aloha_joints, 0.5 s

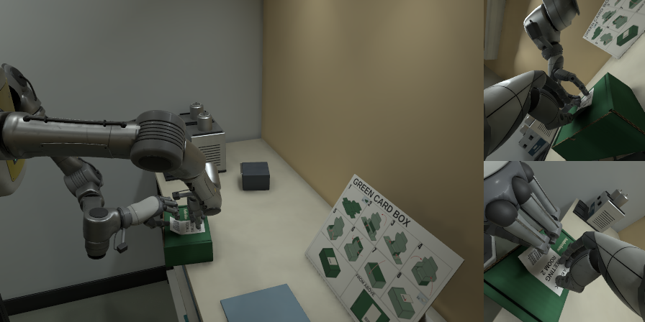R joints 85 38 -124 85 -14 18 88, 586 -40 911, 0 -3 -100, 2 100 -3, 25, tips 15 29 134, 25 71 135, 7 71 135, -11 72 131. L joints 27 3 -80 89 -53 -107 76, 505 -40 938, 58 42 -70, -77 -1 -64, 19, tips 16 -33 134, 25 -68 135, 7 -68 135, -11 -68 131. Torso joints 843. Base. Camera 376 -1119 1651, 29 85 -43, 95 -32 -1
[0.479, 0.059, -1.401, 1.545, -0.921, -1.864, 1.329, 0.19, 0.016, -0.033, 0.134, 0.025, -0.068, 0.135, 0.007, -0.068, 0.135, -0.011, -0.068, 0.131, 1.481, 0.671, -2.161, 1.482, -0.239, 0.321, 1.534, 0.24, 0.015, 0.029, 0.134, 0.025, 0.071, 0.135, 0.007, 0.071, 0.135, -0.011, 0.072, 0.131, 0.843, 0.000, 0.000, 0.000]

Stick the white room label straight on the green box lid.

[0.452, 0.058, -1.381, 1.558, -0.954, -1.850, 1.305, 0.19, 0.016, -0.033, 0.134, 0.025, -0.069, 0.135, 0.006, -0.068, 0.135, -0.011, -0.068, 0.131, 1.458, 0.604, -2.148, 1.272, -0.190, 0.459, 1.497, 0.27, 0.015, 0.029, 0.134, 0.025, 0.075, 0.136, 0.007, 0.074, 0.137, -0.011, 0.072, 0.131, 0.842, 0.000, 0.000, 0.000]
